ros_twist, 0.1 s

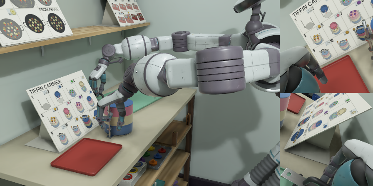R 928 -193 106, 0 -2 -100, 43 90 -2, 7, tips 21 42 153, 29 69 154, 5 70 154. L 674 314 135, 0 1 -100, -100 0 0, 28, tips 21 -25 153, 22 -91 155, 9 -54 93. Base. Camera 280 1416 635, 23 -93 -29, -97 -24 1

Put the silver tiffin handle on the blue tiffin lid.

right_twist: {linear: {x: -0.121, y: 0.036, z: 0.074}, angular: {x: 0.04, y: 0.00, z: -0.70}}
right_gripper: {position: 0.000}
right_thumb: {thumb_x: 0.000, thumb_y: 0.000, thumb_z: 0.000}
right_index: {index_x: 0.000, index_y: 0.000, index_z: 0.000}
right_middle: {middle_x: 0.000, middle_y: 0.000, middle_z: 0.000}
left_twist: {linear: {x: 0.000, y: 0.000, z: 0.000}, angular: {x: 0.00, y: 0.00, z: 0.00}}
left_gripper: {position: 0.028}
left_thumb: {thumb_x: 0.000, thumb_y: 0.000, thumb_z: 0.000}
left_index: {index_x: 0.000, index_y: 0.000, index_z: 0.000}
left_middle: {middle_x: 0.000, middle_y: 0.000, middle_z: 0.000}
cmd_vel: {linear: {x: 0.000, y: 0.000}, angular: {z: 0.00}}
